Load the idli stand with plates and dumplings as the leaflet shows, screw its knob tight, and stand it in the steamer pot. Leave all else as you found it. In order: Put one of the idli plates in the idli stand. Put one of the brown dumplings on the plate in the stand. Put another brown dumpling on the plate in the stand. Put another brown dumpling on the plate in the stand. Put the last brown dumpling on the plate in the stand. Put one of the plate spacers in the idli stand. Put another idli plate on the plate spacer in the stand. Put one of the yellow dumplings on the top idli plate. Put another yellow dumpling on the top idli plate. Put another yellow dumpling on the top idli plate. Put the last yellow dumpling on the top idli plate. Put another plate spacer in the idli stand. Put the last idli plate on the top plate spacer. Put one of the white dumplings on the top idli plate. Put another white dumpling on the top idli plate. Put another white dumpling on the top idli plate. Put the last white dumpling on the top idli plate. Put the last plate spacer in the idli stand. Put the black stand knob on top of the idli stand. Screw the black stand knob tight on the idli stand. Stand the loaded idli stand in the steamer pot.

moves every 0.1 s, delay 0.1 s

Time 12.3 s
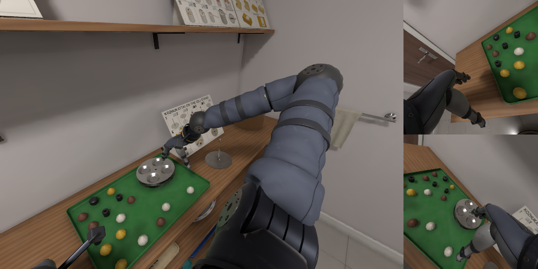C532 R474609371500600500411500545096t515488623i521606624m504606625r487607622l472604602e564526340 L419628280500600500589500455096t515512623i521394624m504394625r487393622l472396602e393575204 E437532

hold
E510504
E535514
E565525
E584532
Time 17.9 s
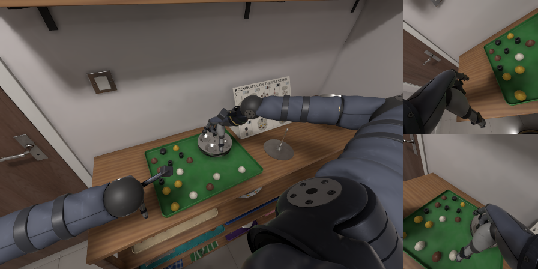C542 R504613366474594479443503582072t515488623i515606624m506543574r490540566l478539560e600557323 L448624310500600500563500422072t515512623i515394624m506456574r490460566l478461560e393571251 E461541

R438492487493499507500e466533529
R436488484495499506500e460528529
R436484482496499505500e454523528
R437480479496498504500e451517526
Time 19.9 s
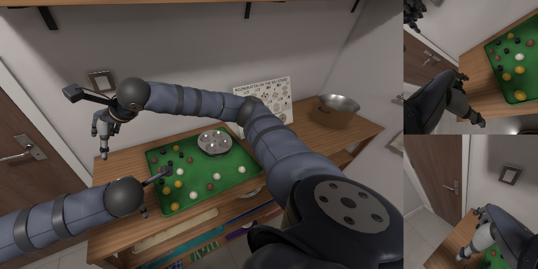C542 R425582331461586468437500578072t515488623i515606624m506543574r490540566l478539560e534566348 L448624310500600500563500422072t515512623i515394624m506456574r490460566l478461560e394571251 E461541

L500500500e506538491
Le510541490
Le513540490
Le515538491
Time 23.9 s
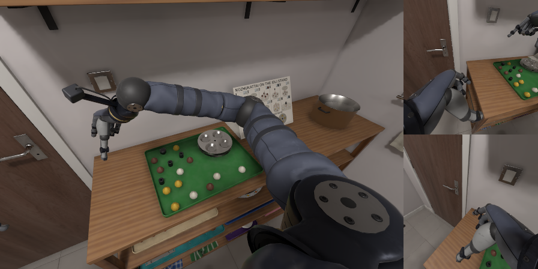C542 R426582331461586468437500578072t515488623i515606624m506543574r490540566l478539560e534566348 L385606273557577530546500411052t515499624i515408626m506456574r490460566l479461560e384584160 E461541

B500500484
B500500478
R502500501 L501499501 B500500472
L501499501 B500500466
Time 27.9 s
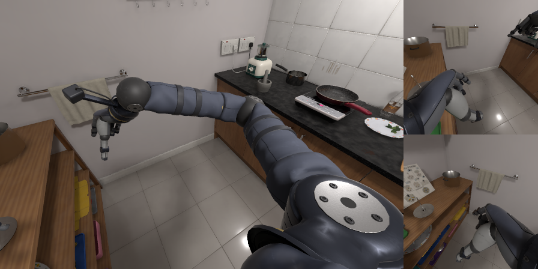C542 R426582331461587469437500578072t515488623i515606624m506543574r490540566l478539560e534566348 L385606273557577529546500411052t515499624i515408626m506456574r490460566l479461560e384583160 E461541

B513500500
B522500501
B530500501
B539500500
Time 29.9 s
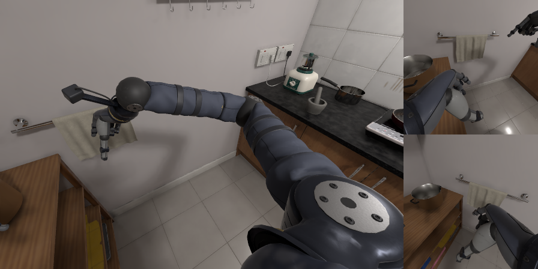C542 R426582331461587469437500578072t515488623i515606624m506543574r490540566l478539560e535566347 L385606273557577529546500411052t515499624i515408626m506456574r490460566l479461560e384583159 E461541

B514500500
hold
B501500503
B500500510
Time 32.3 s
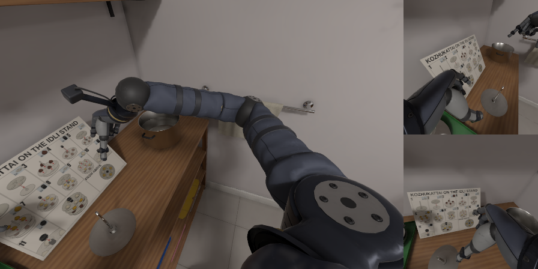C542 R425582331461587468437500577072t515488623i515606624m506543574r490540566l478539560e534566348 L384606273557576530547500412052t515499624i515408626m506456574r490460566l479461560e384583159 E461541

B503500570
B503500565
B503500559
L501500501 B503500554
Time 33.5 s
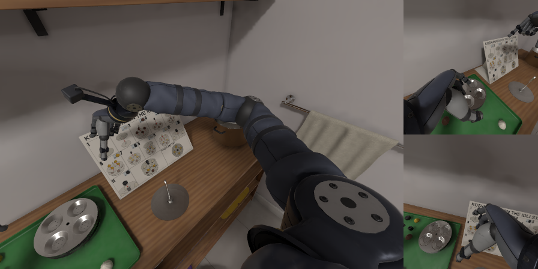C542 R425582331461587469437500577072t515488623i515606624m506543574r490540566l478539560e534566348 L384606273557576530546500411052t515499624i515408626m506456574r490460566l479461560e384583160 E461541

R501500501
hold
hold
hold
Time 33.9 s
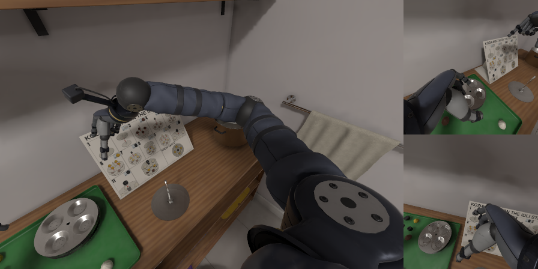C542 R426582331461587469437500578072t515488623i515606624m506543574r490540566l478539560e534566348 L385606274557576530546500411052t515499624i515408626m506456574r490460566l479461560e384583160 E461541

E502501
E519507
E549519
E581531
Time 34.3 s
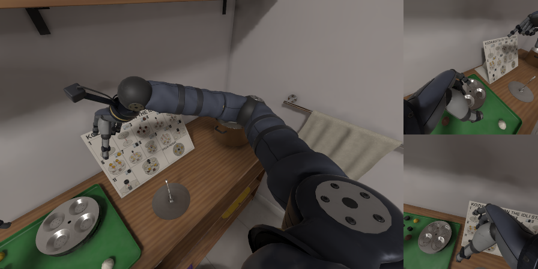C542 R428582333461587470439500579072t515488623i515606624m506543574r490540566l478539560e537566347 L386606276558576528544500410052t515499624i515408626m506456574r490460566l479461560e383583162 E462542

E604540
E608541
E592535
E559523
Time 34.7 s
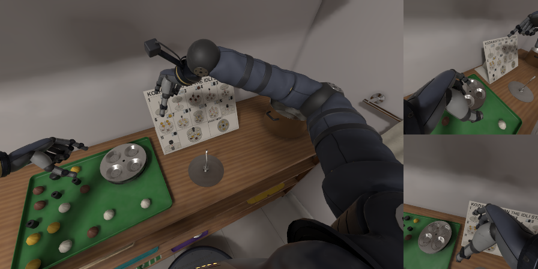C551 R474579354452587487474500597072t515488623i515606624m506543574r490540566l478539560e580563326 L413602318564576504506500400052t515499624i515408626m506456574r490460566l479461560e367580214 E485550

hold
hold
hold
hold
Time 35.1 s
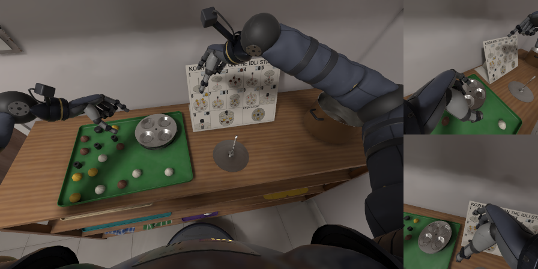C555 R499577358450587497494500600072t515488623i515606624m506543574r490540566l478539560e598561309 L433601334564576491486500401052t515499624i515408626m506456574r490460566l479461560e366578242 E496555

hold
hold
R496511500500500501500t500503501i500497501 L497510506500499500500
R491522501t500511502i500489502 L494521514500498500500
R486532502500501502500t500511501i500489501 L491530520500498500500
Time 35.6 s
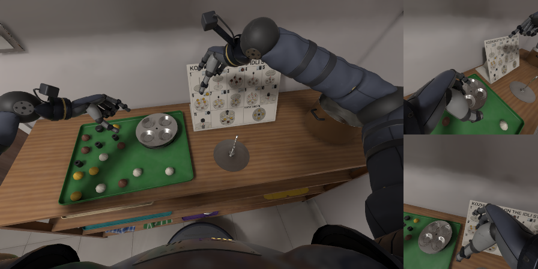C555 R498582358450586497494500600065t515492624i515601625m506543574r490540566l478539560e597564309 L432605338564576492487500401052t515499624i515408626m506456574r490460566l479461560e368581244 E497555

R483539503500502503500t500505500i500494500 L489535524500497500500
R482543502500501504500t500502500i500497500 L488539525500496500500
R482544501500501504500t500502500i500496500e489525498 L488539525500495500500
R482544501500502504500t500511501i500488501m500500498r500501498l501500498e488525497 L489538524500495501500
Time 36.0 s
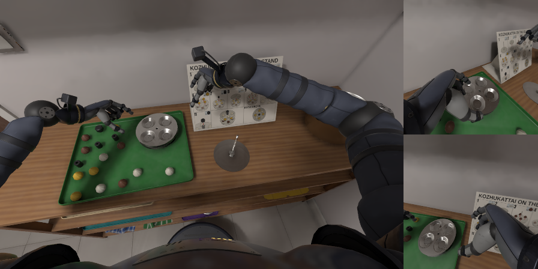C555 R491597359446584498496500600055t515498625i515593625m506543574r490540566l478539560e594572308 L427619347565576494492500400052t515499624i515408626m506456574r490460566l479461560e372588248 E497555

R482544501500502504500t500502500i500498500m500501500r500501500l501500500e487528495 L489536524501496501500
R482545502500502504500i500504500m500500501e486528494 L490532521501497500500
R482545502500502504500m500500501e485528493 L492527517500497500500
R484543501500502504500e485527492 L494521514500497501500
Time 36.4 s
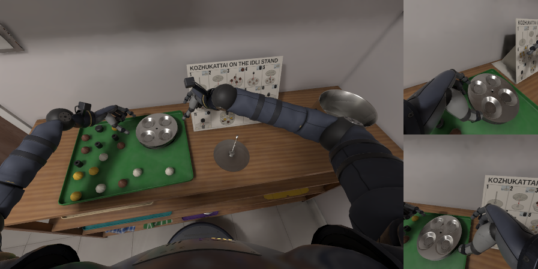C555 R482620360440580499499500600051t515502625i515592626m506544574r490541566l479539560e586587306 L422636358565576498497500400052t515499624i515408626m506456574r490460566l479461560e381598255 E497555

R486540501500501504500e486524491 L495515510
R488534501501501503500e487520492 L497508505
R490529501501501502500
R493524500500501502500
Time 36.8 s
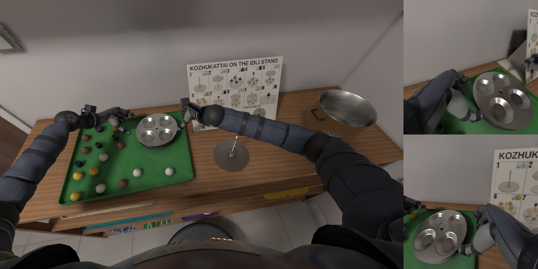C555 R476635360437577500500500600052t515501625i515592626m506544574r490541566l479539560e580596302 L421641361564577499499500400052t515499624i515408626m506456574r490460566l479461560e383600258 E497555

R496518500
R498509500
hold
hold
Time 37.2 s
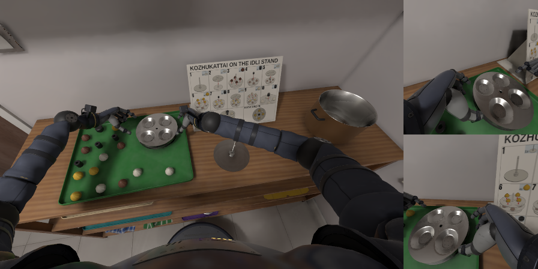C555 R474640361436577500500500600052t515501625i515592626m506544574r490541566l479539560e578599301 L421640361564577499499500400052t515499624i515408626m506456574r490460566l479461560e383600258 E497555

hold
Re502488508
Re504476516
Re503472518
R500500500e501472517
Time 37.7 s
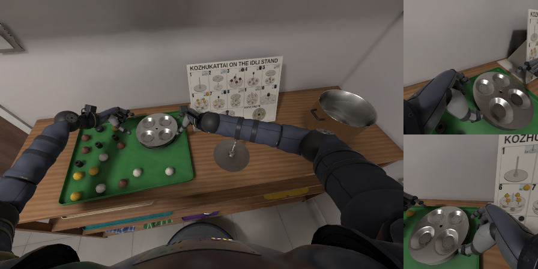C555 R474640361436577501501500600052t515501625i515592626m506544574r490541566l479539560e579591306 L421640361564577499499500400052t515499624i515408626m506456574r490460566l479461560e383600258 E497555

Re498472516
Re496472515
Re495473513
Re492472513
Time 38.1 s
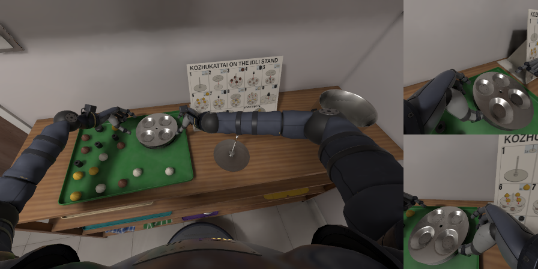C555 R474640360436577501501500600052t515501625i515592626m506544574r490541566l479539560e578579312 L421640361564577499499500400052t515499624i515408626m506456574r490460566l479461560e383599258 E497555

Re492474511
R501500500
hold
hold
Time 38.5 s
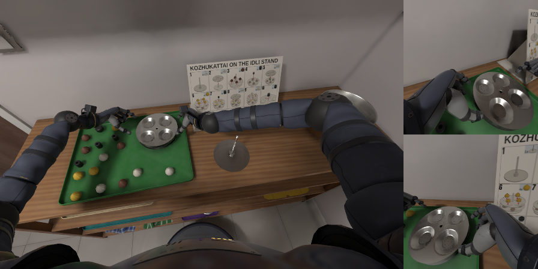C555 R475640361436577501501500600052t515501625i515592626m506544574r490541566l479539560e576573315 L421640361564577499499500400052t515499624i515408626m506456574r490460566l479461560e383600258 E497555

hold
R499506500e496501501 L502506500
R497513500 L503512500
R497515500 L503515500
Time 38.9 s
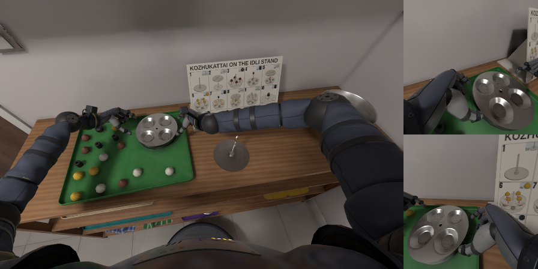C555 R474643361436577500501500600052t515501625i515592626m506544574r490541566l479539560e575574315 L422643361564577499499500400052t515499624i515408626m506456574r490460566l479461560e384601258 E497555

R498515500 L502515500
R498512500 L502513500
R498510499 L503510500
R495505500 L505506499
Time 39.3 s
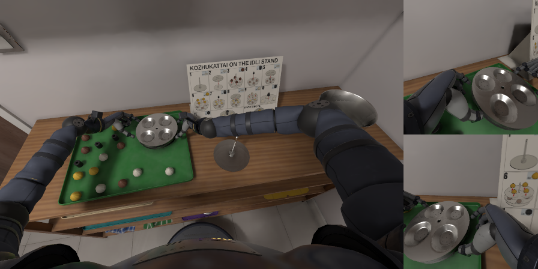C555 R473648360436577500500500600052t515501625i515592626m506544574r490541566l479539560e573578314 L422648361564577499499500400052t515499624i515408626m506456574r490460566l479461560e386603258 E497555

R492502500 L508502499
R491500500 L509500500
R491499500 L509499500
R494493500 L507493500
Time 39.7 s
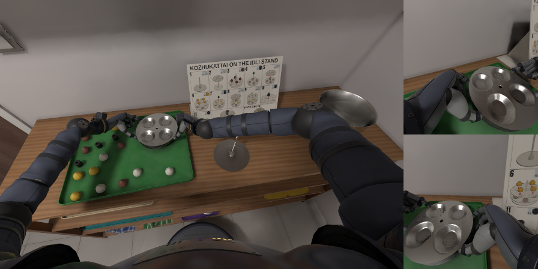C555 R470649361436577501501500600052t515501625i515593626m506544574r490541566l479539560e571579314 L425649361564577499499500400052t515499624i515408626m506456574r490460566l479461560e387604258 E497555

R497486499m500500499r500500499l500500499e500489504 L504486500
R499483499e501486505 L501483500
R499484499t501501500m500500499r500500498e501488504 L501485499t501499501
R500490500m500500499l500500499e501493502 L500491499
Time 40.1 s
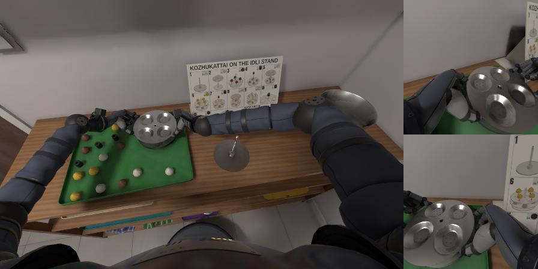C555 R469644361436577501501500600053t514501625i515593626m506544573r490540565l479539559e570576315 L427644361564577499499500400052t514499624i515408626m506456574r490460566l479461560e385602258 E497555

Re500497501 L500496500i500500499
Ri500499500 Lt501499500
Li500500501m500500499r500500499l500500499
Lt500498500i500501501
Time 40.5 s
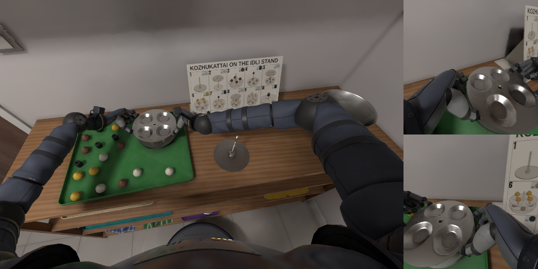C555 R469642361436577500501500600052t514501624i515592626m506544573r490540564l479540558e571574316 L427642361564577499499500400051t515498625i515407625m506456574r490460566l479461560e384601258 E497555

R499499499i500499500e504513495 Lm500500499
Re507527489 Lm500500499r500500499l500500499
Rt501501500e508532485 Lt501499500
Re506532484
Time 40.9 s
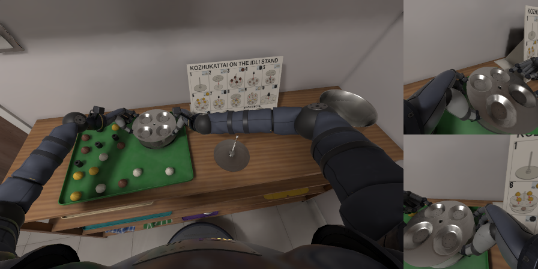C555 R469642361436577500501500600052t514501624i515592625m506544573r490540564l479540558e573583312 L427642361564577499499500400050t514498625i515408626m506456573r490460565l479460558e384601258 E497555

Re503532483
Re501532481
Re498531480
Re495531479
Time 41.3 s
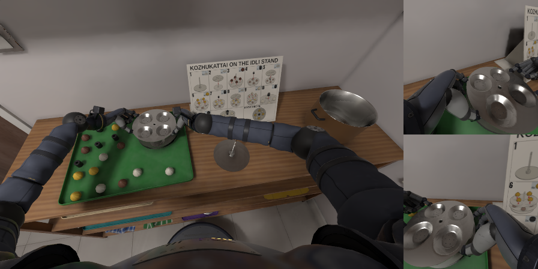C555 R469642361436577500500500600051t514502624i515592625m506544573r490540564l479540558e574593306 L427642361564577499499500400050t514497625i515408626m506456573r490460564l479460558e384601258 E497555

R500499500e492530478
Re489529477
Re486528476
Re484527475
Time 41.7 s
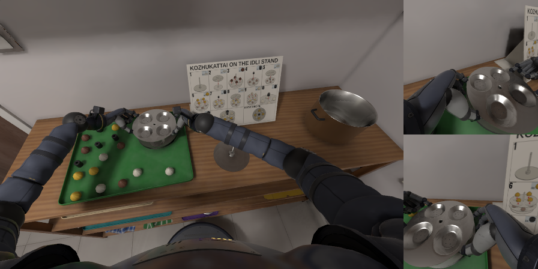C555 R469642361436577500500500600051t514502624i515592625m506544573r490540564l479540558e569609294 L427642361564577499499500400050t514497625i515408626m506456573r490460564l479460558e384601258 E497555

Re481525474
Re478522474
Re475520474
R500500500e476516477
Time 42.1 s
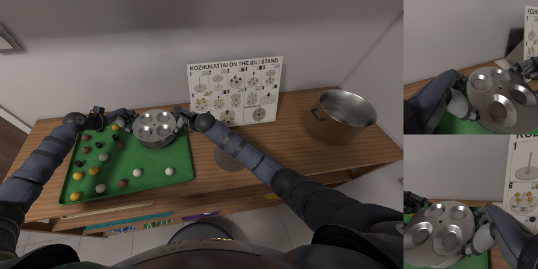C555 R469642361436577500500500600051t514502624i515592625m506544573r490540564l479540558e560619283 L427642361564577499499500400050t514497625i515408626m506456573r490460564l479460558e384601258 E497555

Re486509487
hold
hold
hold
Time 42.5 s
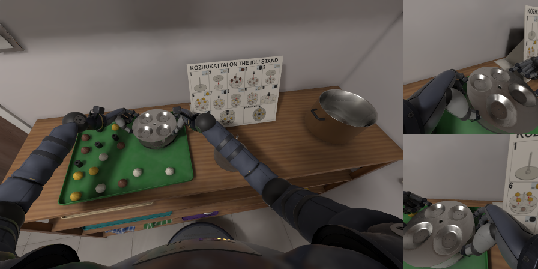C555 R469642361436577500500500600051t514502624i515592625m506544573r490540564l479540558e556621280 L427642361564577499499500400050t514497625i515408626m506456573r490460564l479460558e384601258 E497555

R506495498e511498502 L507495498
R513490495e521495505 L513490495
R519486493e521498500 L519487493
R524483492e518502494 L524483492
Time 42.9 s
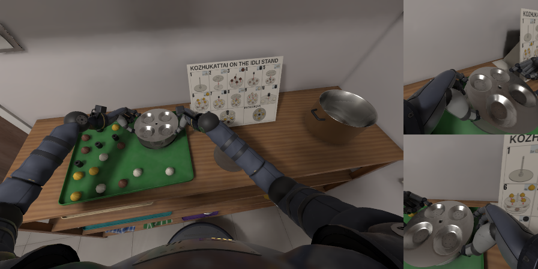C555 R474639359436577500501500600051t514502624i515592625m506544573r490540564l479540558e563621280 L432639359564577499499500400050t514497625i515408626m506456573r490460564l479460558e383601257 E497555

R529480490500501500500e522502492 L529479491
R532477488500502500500e527499492 L533476490500501499500
R536474487 L537474490500502499500
R538474486500501500500 L539473490500502500500
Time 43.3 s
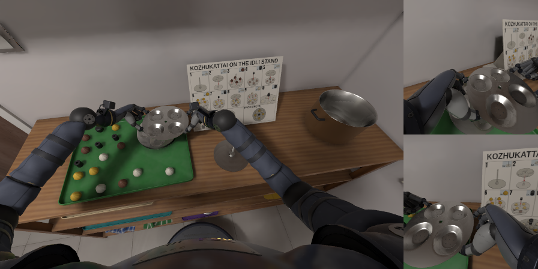C555 R486630355436577502503500600051t514502624i515592625m506544573r490540564l479540558e571621277 L444630356565576499498500400050t514497625i515408626m506456573r490460564l479460558e383600257 E497555

R540475486500502500500 L540474489500502500500
R540477486 L541477488500502500500
R541480485499501500500 L542480488500502500500
R543484485499502500500 L543484488500502500500
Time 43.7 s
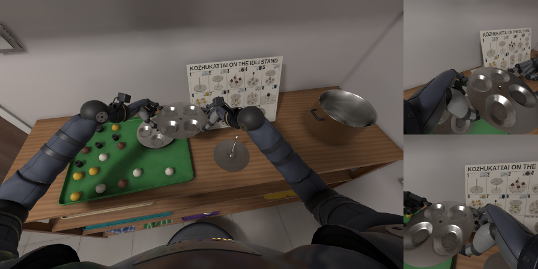C555 R506619348436577504505500600051t514502624i515592625m506544573r490540564l479540558e589618271 L464619350564576497495500400050t514497625i515408626m506456573r490460564l479460558e387602263 E497555

R545489484500502500500 L545489487500502500500
R546493484500501500500 L546492487500502500500
R546497484499501500500 L546496487500502500500
R545499484500502500500 L546499487500502500500
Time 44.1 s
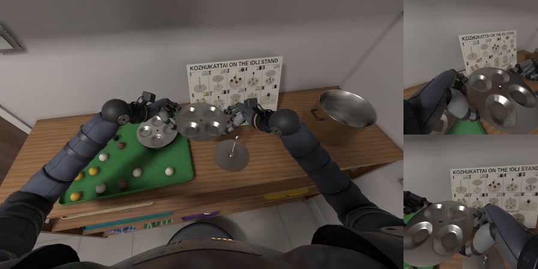C555 R523615342436577505508500600051t514502624i515592625m506544573r490540564l479540558e601614263 L481615345564577495492500400050t514497625i515408626m506456573r490460564l479460558e394605267 E497555

R542501485500502500500 L542501488500502500500
R539502486e533474469 L538501489500502500500
R534503488500501500500e528474472 L534503490
R529504490 L530504491500501500500
